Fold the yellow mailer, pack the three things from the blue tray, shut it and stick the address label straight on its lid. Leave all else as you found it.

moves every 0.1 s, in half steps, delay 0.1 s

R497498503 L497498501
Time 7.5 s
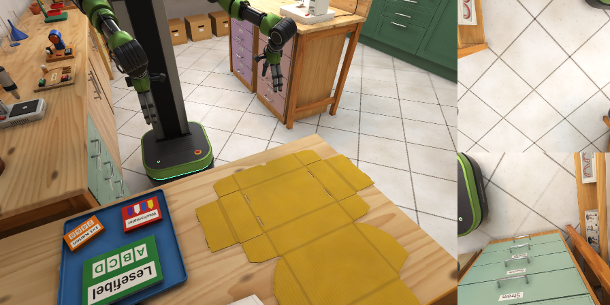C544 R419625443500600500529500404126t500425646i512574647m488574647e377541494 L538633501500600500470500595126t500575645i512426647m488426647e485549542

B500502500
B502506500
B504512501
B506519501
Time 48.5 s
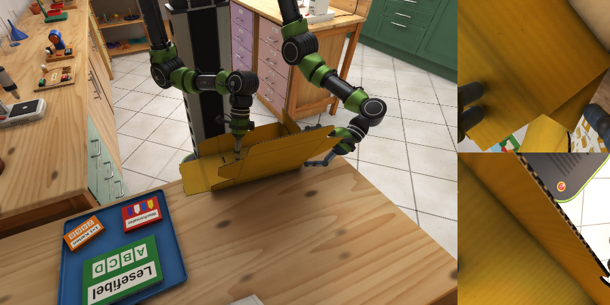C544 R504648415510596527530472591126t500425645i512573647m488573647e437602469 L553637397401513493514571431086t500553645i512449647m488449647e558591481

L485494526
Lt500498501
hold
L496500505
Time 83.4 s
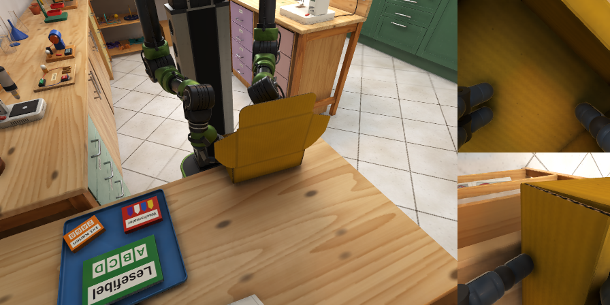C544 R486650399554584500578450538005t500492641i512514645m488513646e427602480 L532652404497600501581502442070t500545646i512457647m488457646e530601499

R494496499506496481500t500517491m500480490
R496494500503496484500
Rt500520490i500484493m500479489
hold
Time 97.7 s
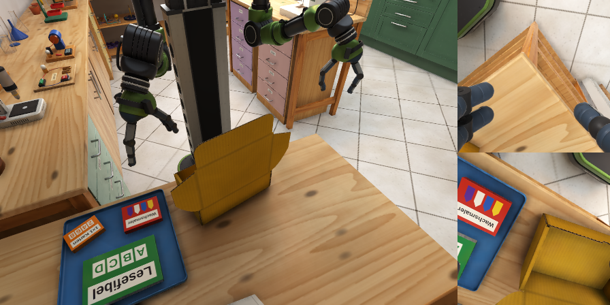C544 R439605369508600496554500584126t500425645i512574647m488574647e424586461 L582609438493598484594501466070t500544645i512457647m488457647e521586517

B503443499
R496500500 B504438499
B504436499
B503437499
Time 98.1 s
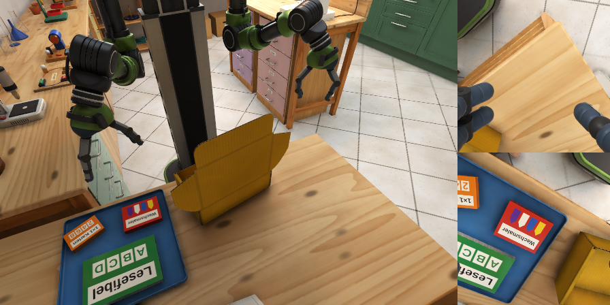C544 R414606357508600496554499584126t500425645i512574647m488574647e401586450 L557609425493599484594501466070t500544645i512457647m488457647e498586505

B503441499
B503447499
B503455500
B502465500
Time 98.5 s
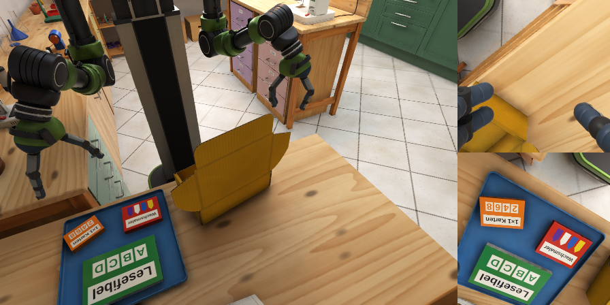C544 R393606346509600496554499584126t500425645i512574647m488574647e381586440 L536609415494599484594501465070t500544645i512457647m488457647e477586495

B501477500
B500490500
hold
hold
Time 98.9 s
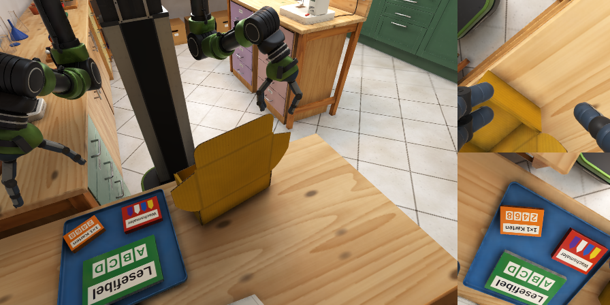C544 R388606344508600496554499584126t500425645i512574647m488574647e375586438 L531609413493599484594501465070t500544645i512457647m488457647e472586492

hold
hold
hold
hold
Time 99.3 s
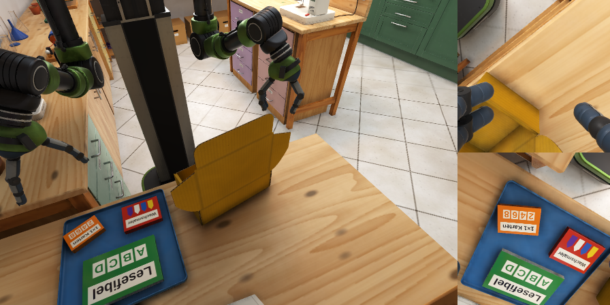C544 R389606344508600496554499584126t500425645i512574647m488574647e376586438 L532609413493599484594501465070t500544645i512457647m488457647e472586493

hold
hold
hold
Rt500499499i500501499m500501499
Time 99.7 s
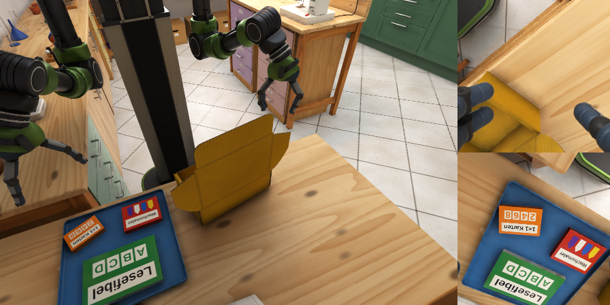C544 R389606344508600496554499584126t500425645i512574647m488574647e375586438 L532609413493599484594501465070t500544645i512457647m488457647e472586493

Rt500492496i500508496m500508496
Rt500482490i500518490m500518490
Rt500476484i500524485m500524485
Rt500480485i500521486m500521486
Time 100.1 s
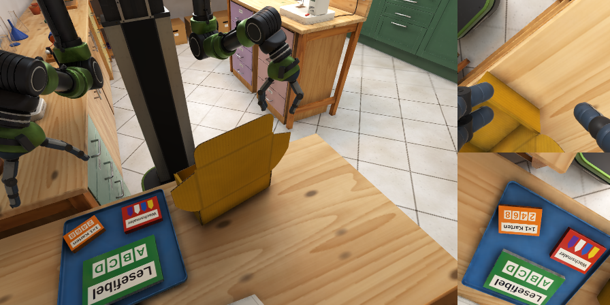C544 R389606344508600496554499584126t500409636i512589638m488590638e375586438 L532609413493599484594501465070t500544645i512457647m488457647e472586493

Ri500513490
hold
hold
hold
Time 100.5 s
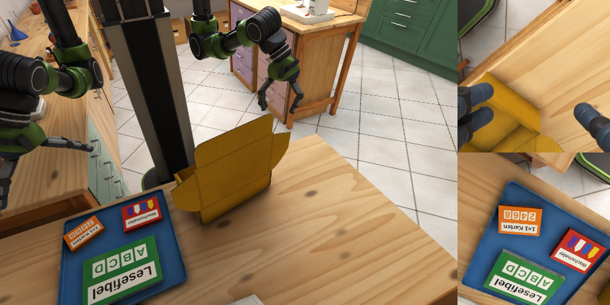C544 R389606344508600496554499584126t500398628i512602629m488602629e375586438 L532609413493599484594501465070t500544645i512457647m488457647e472586493

R528524475500482504500t500508506i500491505m500491505
R555548447501464507500t500513509i500487509m500487508
R581570423502448512500t500513509i500487509
R590576417502442512500t500510507i500488508m500490507
R593578414501440513500t500512508i500489507m500490507
